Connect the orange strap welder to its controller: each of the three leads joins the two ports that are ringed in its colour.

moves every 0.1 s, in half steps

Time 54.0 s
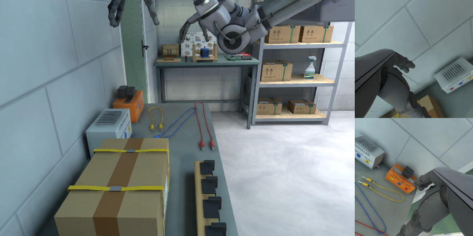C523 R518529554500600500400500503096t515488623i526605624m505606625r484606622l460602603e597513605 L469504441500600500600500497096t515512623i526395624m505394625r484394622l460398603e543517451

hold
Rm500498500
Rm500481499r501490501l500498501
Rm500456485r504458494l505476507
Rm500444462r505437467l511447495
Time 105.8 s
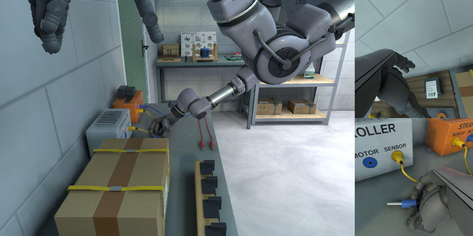C523 R474623483470584454429513569003t515532608i522558610m505543574r489540566l473537559e581551500 L479504326500600500593500538096t515512623i526395624m505394625r484394622l460398603e542517365

Rt502514493i499487492m500500497r500500497l500501498
Rt503521489i498482487l500500497
Rm500500497r500500497
R502498496m500500497r500500497l500500498
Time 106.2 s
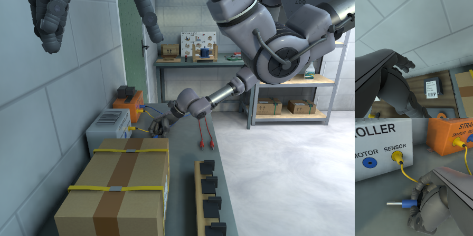C523 R473623483470583453428513569001t514534608i522556608m505543571r489540562l473537556e581551500 L479504326500600500593500538096t515512623i526395624m505394625r484394622l460398603e542517365

R502488496t505520490m500500497l500500498
R501480494496506501500m500500497r500500497l500500498
R499474496497510500500t505518491i499484490m500500497r500501497l500501498
R499476496498518497500t504514493i499488493m500500497l500501498
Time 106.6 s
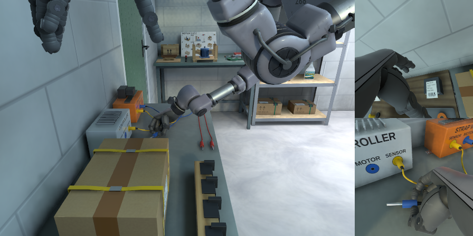C523 R474618482468583453432515572001t513534608i522556609m505543567r489540559l473538554e582550501 L479504326500600500593500538096t515512623i526395624m505394625r484394622l460398603e542517365

R498480494497526495500t503509496i499492496m500500497r500501497l500501498
R498482490495532496500m500500497r500501498l500501498
R498484487495536496500
R497486485495536493500m500501498r500501499l500501499
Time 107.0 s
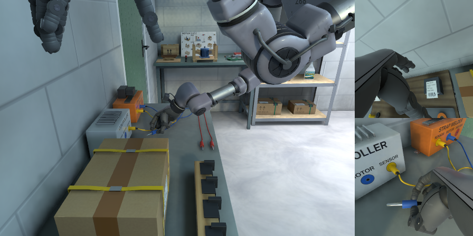C523 R473615480460582459453520586001t513534608i522556609m505543564r488542556l472539552e583552496 L479504326500600500593500538096t515512623i526395624m505394625r484394622l460398603e542517365

R496486483495536493500r500502499l500501499
R495488482495536493500t504512494i499489494m500501499
R493492480495536493500t503510496i499491496
R492496479497534492500m500501500
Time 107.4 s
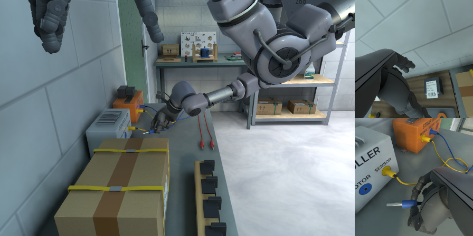C523 R472612477454583468479525595002t513534608i522556609m505545562r488543555l472540551e579556486 L479504326500600500593500538096t515512623i526395624m505394625r484394622l460398603e542517365

R492496479497536492500i499491495
R492498479497536495500
R489498481497536495500
R487500482497536492500
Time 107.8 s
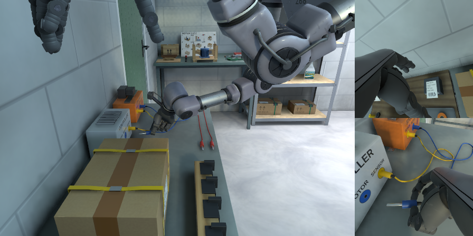C523 R469612473451584479506528596002t513534609i522556609m505545563r488543555l472540551e572557475 L479504326500600500593500538096t515512623i526395624m505394625r484394622l460398603e542517365

R485500481495536493500t503511495i499490495
R484500484495534493500t503510495i499491495
R485502489495530493500
R485502493497526495500
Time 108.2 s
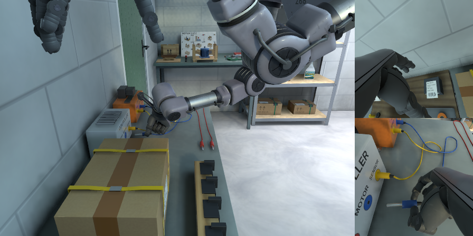C523 R466612470451586488530530590002t513534608i522556609m505545563r488543555l472540551e563557467 L479504326500600500593500538096t515512623i526395624m505394625r484394622l460398603e542517365

R487504495498520497500
R483506497500512497500
R480506499500504497500
R486502500
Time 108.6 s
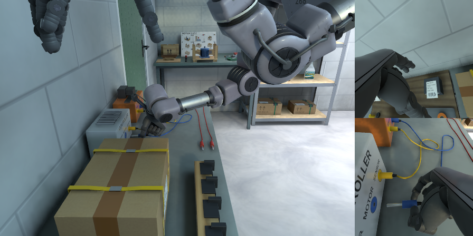C523 R462613470451587492538530588002t513534608i522556609m505545563r488543555l472540551e556556464 L479504326500600500593500538096t515512623i526395624m505394625r484394622l460398603e542517365

hold
hold
R493502500500502500500
R486502500
